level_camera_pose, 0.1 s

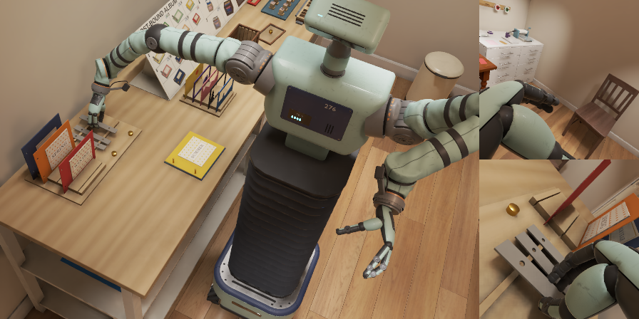R -368 1280 1194, -2 100 -4, -36 -5 -93, 16, tips 13 25 104, 20 53 105, 5 53 105. L 329 824 467, -81 44 -38, -46 -9 88, 81, tips 13 10 103, 18 -89 104, 3 -89 105. Base. Camera 1322, 9 76 64, 99 -11 0
R408820548498600496464495407016t500500500i500500500m500500500 L582706367419544462454491588081t500500500i500500500m500500500 B500500500

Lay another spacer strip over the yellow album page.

R408816548498600496464495407001t501509498i499495499m500496498
